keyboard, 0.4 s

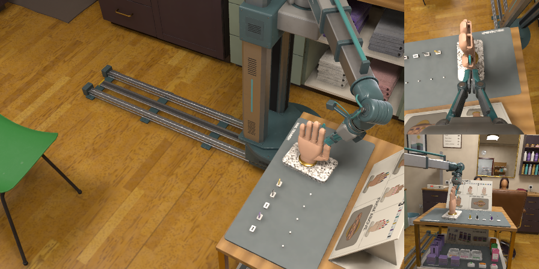R 333 1216 1034, -40 87 31, 61 0 79, 1. Base. Camera 2165, -5 75 66, 100 7 0

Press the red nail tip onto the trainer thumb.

> r1 z15
